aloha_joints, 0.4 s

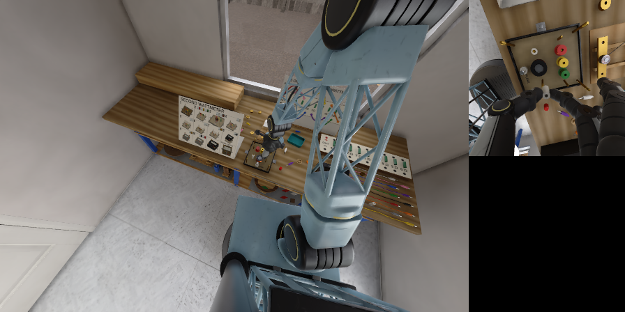R joints -15 30 0 135 -8 12 49, 506 112 871, 6 -2 -100, 90 -44 6, 10, tips 0 -19 175, 30 101 173, 0 14 178, -30 106 171. Torso joints 529. Base. Camera 4 216 1663, 48 10 -87, 20 -98 0
[-0.267, 0.518, -0.001, 2.362, -0.146, 0.211, 0.858, 0.07, 0.000, -0.019, 0.175, 0.030, 0.101, 0.173, 0.000, 0.014, 0.178, -0.030, 0.106, 0.171, 0.529, 0.000, 0.000, 0.000]

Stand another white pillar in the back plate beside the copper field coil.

[-0.273, 0.533, -0.009, 2.377, -0.144, 0.191, 0.865, 0.00, 0.000, -0.015, 0.174, 0.030, 0.101, 0.173, 0.000, 0.007, 0.175, -0.030, 0.111, 0.168, 0.529, 0.000, 0.000, 0.000]
